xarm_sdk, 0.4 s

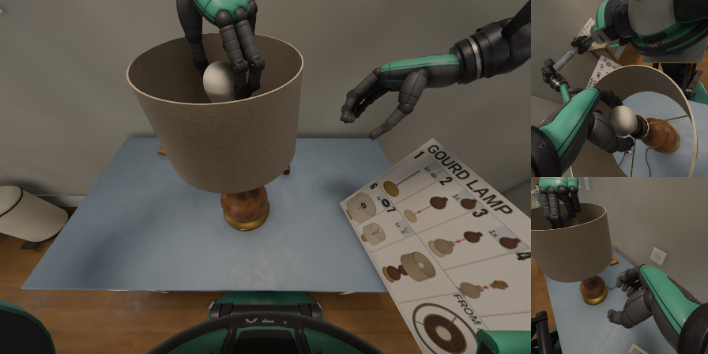R 418 -177 347, -34 47 -81, 82 57 -1, 47, tips 15 16 124, 21 78 125, 4 78 125, -13 78 122, -27 80 110. L 418 63 420, -1 1 -100, 60 80 1, 63, tips 15 -7 124, 24 -86 125, 7 -85 125, -10 -41 61, -22 -41 55. Base. Head 0 45. Camera 141 0 550, 60 0 -80, 0 -100 0
right.set_servo_cartesian([418.0, -177.2, 346.7, -179.4, -35.5, 124.6])
right.set_gripper_position(416)
right.move_thumb(14.7, 15.7, 124.3)
right.move_index(21.1, 77.6, 125.3)
right.move_middle(3.8, 77.6, 125.1)
right.move_ring(-12.6, 77.9, 121.7)
right.move_little(-27.1, 80.3, 109.6)
left.set_servo_cartesian([417.5, 63.2, 420.5, 179.6, -0.8, 143.3])
left.set_gripper_position(561)
left.move_thumb(15.0, -7.4, 124.2)
left.move_index(23.8, -86.0, 125.4)
left.move_middle(6.5, -85.4, 125.2)
left.move_ring(-10.1, -41.1, 60.8)
left.move_little(-22.2, -40.6, 54.8)
base.move(0.0, 0.0, 0.0)
head.move(0.1, 44.9)

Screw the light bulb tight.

right.set_servo_cartesian([418.3, -177.0, 346.9, -179.4, -35.5, 124.6])
right.set_gripper_position(419)
right.move_thumb(14.5, 15.4, 123.9)
right.move_ring(-12.5, 77.9, 121.4)
right.move_little(-27.4, 80.7, 109.0)
left.set_servo_cartesian([419.1, 63.5, 421.3, 180.1, -0.3, 194.2])
left.set_gripper_position(558)
left.move_thumb(15.1, -7.2, 124.2)
left.move_index(23.7, -85.4, 125.4)
left.move_middle(6.5, -85.5, 125.2)
left.move_ring(-10.1, -41.0, 63.8)
left.move_little(-21.2, -39.0, 58.7)
base.move(0.0, 0.1, 0.0)
